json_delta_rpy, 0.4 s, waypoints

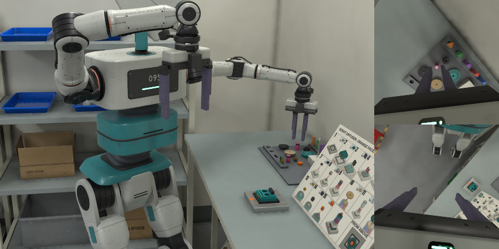R 431 -92 1166, 0 0 -100, 0 100 0, 128. L 217 714 849, 0 -1 -100, 91 41 0, 29. Base. Camera 1350 -830 1514, -74 60 -31, 62 78 1

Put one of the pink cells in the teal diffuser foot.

{"right": {"position": {"x": 0.0, "y": -0.2, "z": -0.1}}, "left": {"position": {"x": 0.7, "y": -1.3, "z": -28.5}, "rotation": {"roll": 0.3, "pitch": 0.0, "yaw": 0.1}}}
